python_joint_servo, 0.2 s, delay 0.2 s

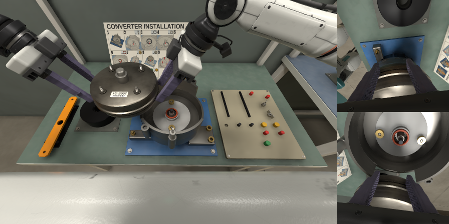R joints 88 30 -78 105 98 -73 165, 427 25 210, 0 48 -88, -100 1 0, 62. L joints 71 67 -57 105 111 -90 130, 425 247 212, -3 -48 -88, 100 1 -4, 62. Torso joints 338. Base. Head 0 57. Camera 144 1 518, 54 0 -84, 0 -100 0
right.servo_j([1.539, 0.524, -1.369, 1.840, 1.713, -1.273, 2.888])
right.gripper.move(0.062)
left.servo_j([1.247, 1.171, -0.999, 1.833, 1.933, -1.577, 2.272])
left.gripper.move(0.062)
torso.move(0.338)
base.move(0.000, 0.000, 0.000)
head.move(-0.002, 1.000)

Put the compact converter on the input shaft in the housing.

right.servo_j([1.498, 0.763, -1.304, 1.966, 1.808, -1.248, 2.769])
right.gripper.move(0.061)
left.servo_j([1.281, 1.037, -1.036, 1.957, 1.902, -1.438, 2.471])
left.gripper.move(0.061)
torso.move(0.340)
head.move(0.000, 0.999)
